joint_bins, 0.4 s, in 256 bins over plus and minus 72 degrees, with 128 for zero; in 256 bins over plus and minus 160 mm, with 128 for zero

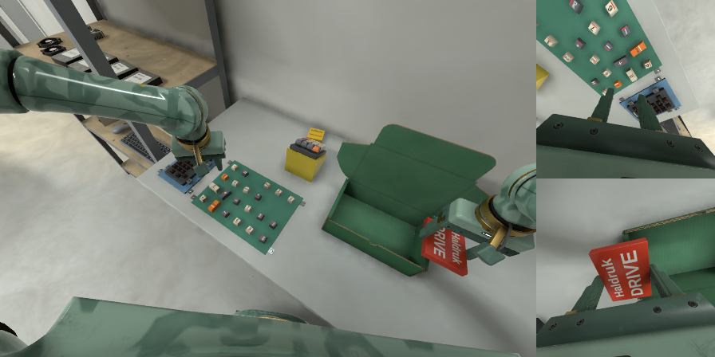R joints 65 85 -77 130 102 -93 101, 331 -368 110, 1 -1 -100, 44 90 -1, 79. L joints 108 42 -120 112 100 -76 105, 475 201 128, 18 3 -98, -19 98 -1, 40. Torso joints 334. Base. Head 6 54. Camera 140 7 560, 58 6 -81, 11 -99 0

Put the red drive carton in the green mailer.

138 97 120 129 119 109 167 162 128 128 128 128 128 128 128 94 128 128 128 128 128 128
